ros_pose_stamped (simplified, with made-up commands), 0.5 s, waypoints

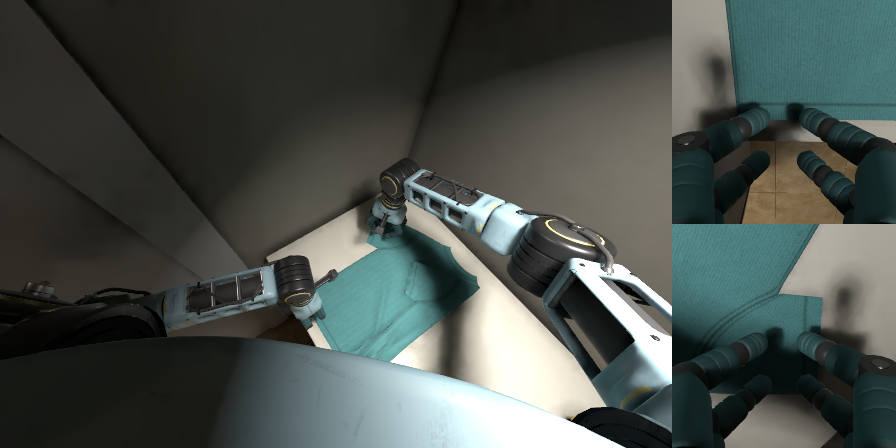R 508 -52 51, -1 0 -100, 25 97 0, 20, tips 18 -19 130, 19 17 130, -19 18 130, -19 -18 130. L 247 113 44, 0 0 -100, -71 -71 1, 20, tips 18 19 131, 19 -18 131, -19 -18 131, -19 18 131. Base. Camera 119 14 718, 49 10 -87, 19 -98 0
right_pose: {position: {x: 0.5076, y: -0.0519, z: 0.0510}, orientation: {x: -0.125, y: -0.992, z: 0.000, w: 0.004}}
right_gripper: {position: 0.0196}
right_thumb: {thumb_x: 0.0182, thumb_y: -0.0191, thumb_z: 0.1305}
right_index: {index_x: 0.0186, index_y: 0.0168, index_z: 0.1305}
right_middle: {middle_x: -0.0186, middle_y: 0.0176, middle_z: 0.1303}
right_ring: {ring_x: -0.0186, ring_y: -0.0177, ring_z: 0.1303}
left_pose: {position: {x: 0.2471, y: 0.1133, z: 0.0437}, orientation: {x: 0.924, y: -0.384, z: -0.001, w: 0.003}}
left_gripper: {position: 0.0202}
left_thumb: {thumb_x: 0.0184, thumb_y: 0.0186, thumb_z: 0.1310}
left_index: {index_x: 0.0186, index_y: -0.0178, index_z: 0.1308}
left_middle: {middle_x: -0.0186, middle_y: -0.0184, middle_z: 0.1306}
left_ring: {ring_x: -0.0186, ring_y: 0.0183, ring_z: 0.1306}
base: {forward: 0.0000, left: 0.0000, turn_left: 0.000}

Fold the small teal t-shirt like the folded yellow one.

right_pose: {position: {x: 0.5161, y: -0.0451, z: 0.0429}, orientation: {x: -0.125, y: -0.992, z: -0.001, w: 0.001}}
right_gripper: {position: 0.0221}
right_thumb: {thumb_x: 0.0181, thumb_y: -0.0187, thumb_z: 0.1302}
right_index: {index_x: 0.0186, index_y: 0.0189, index_z: 0.1307}
right_middle: {middle_x: -0.0186, middle_y: 0.0192, middle_z: 0.1305}
right_ring: {ring_x: -0.0186, ring_y: -0.0193, ring_z: 0.1305}
left_pose: {position: {x: 0.2578, y: 0.1239, z: 0.0405}, orientation: {x: 0.924, y: -0.383, z: 0.000, w: 0.002}}
left_gripper: {position: 0.0187}
left_thumb: {thumb_x: 0.0184, thumb_y: 0.0172, thumb_z: 0.1311}
left_index: {index_x: 0.0186, index_y: -0.0179, index_z: 0.1318}
left_middle: {middle_x: -0.0186, middle_y: -0.0175, middle_z: 0.1306}
left_ring: {ring_x: -0.0186, ring_y: 0.0173, ring_z: 0.1306}
